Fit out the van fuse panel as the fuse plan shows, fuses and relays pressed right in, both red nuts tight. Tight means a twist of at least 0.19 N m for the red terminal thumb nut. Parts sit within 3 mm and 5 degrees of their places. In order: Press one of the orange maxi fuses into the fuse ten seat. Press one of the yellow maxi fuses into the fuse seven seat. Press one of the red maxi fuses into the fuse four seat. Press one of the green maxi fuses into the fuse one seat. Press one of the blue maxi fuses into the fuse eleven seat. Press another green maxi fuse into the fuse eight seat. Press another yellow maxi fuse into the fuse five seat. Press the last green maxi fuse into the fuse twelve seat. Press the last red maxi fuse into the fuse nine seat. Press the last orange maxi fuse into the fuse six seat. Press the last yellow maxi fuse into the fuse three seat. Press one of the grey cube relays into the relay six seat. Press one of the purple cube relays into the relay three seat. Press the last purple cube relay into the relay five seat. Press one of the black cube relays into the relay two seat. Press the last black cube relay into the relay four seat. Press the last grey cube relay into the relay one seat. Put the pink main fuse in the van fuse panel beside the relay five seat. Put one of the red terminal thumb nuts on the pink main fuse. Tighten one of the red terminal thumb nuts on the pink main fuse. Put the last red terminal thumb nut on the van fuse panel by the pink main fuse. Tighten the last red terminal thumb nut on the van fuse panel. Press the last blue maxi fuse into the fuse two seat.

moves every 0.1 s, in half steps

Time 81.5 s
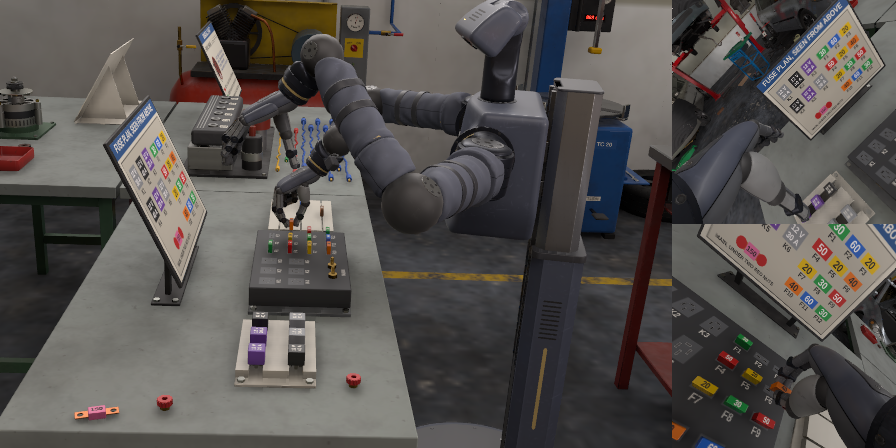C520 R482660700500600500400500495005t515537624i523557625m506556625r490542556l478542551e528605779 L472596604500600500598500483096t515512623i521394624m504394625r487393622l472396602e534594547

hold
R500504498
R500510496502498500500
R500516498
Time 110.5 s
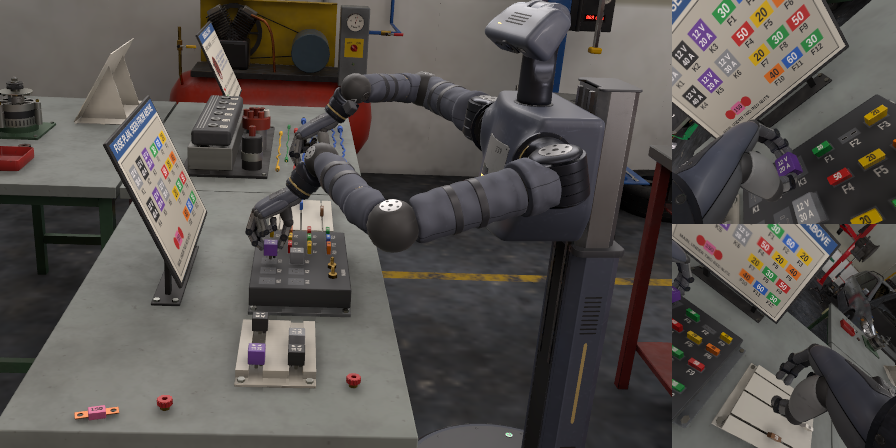C520 R491636736500600500400500495023t514528624i524566625m506565625r490540566l478539560e565597801 L472659663500600500600500504025t516474624i524434625m506434625r490458556l478459551e532620590

hold
hold
L498504500500502500500
L496510498
L496516498
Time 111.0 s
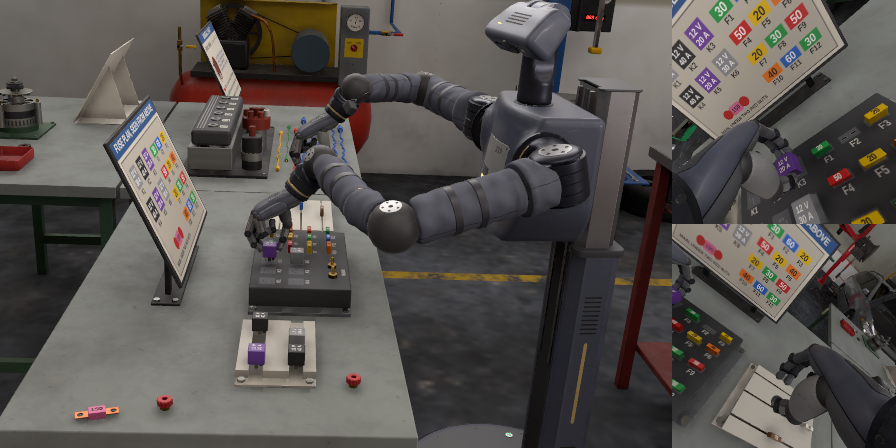C520 R491636736500600500400500495023t514528624i524566625m506565625r490540566l478539560e565597801 L472660663500600500600500503025t516474624i524434625m506434625r490458556l478459551e532620590

L498516500e500500500
hold
hold
hold
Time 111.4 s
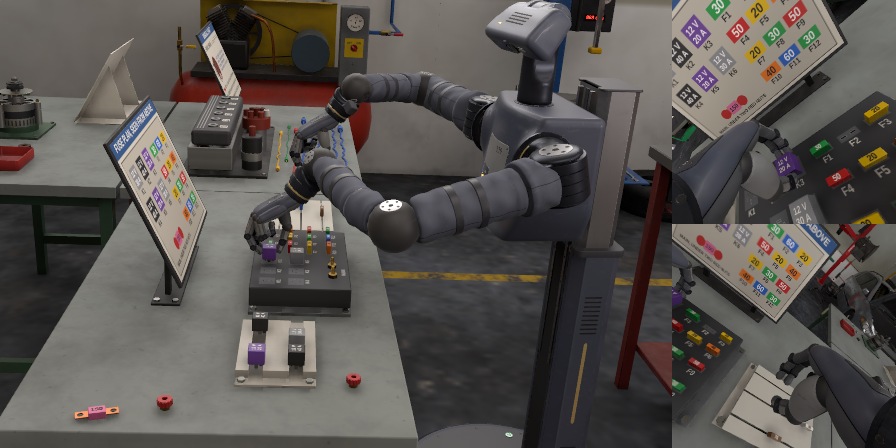C520 R491636736500600500400500495023t514528624i524566625m506565625r490540566l478539560e565597801 L472662663500600500600500503025t515474624i524434625m506434625r490458556l478459551e532620590

L500512498t502476493i498512497m499511496r500499500
L502518498t503470490i498515496m499514495
L502522498t503470489i498515495
L500526498t503470489m500514494
